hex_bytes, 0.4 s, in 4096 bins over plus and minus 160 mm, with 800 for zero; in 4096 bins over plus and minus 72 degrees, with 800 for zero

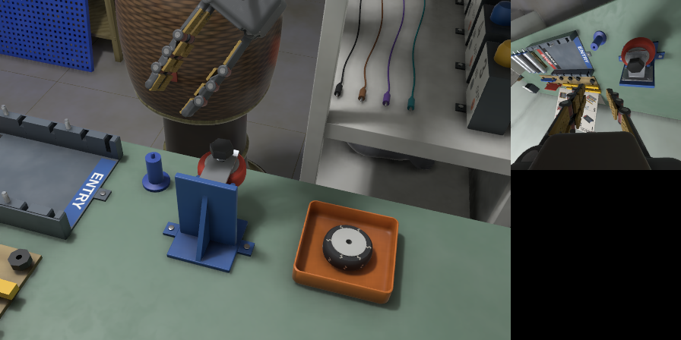R -89 424 572, -58 73 -34, 77 37 -52, 44. Camera 646, 3 71 71, 100 -4 0

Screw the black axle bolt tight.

8809F17A56EFAD88C5A9F
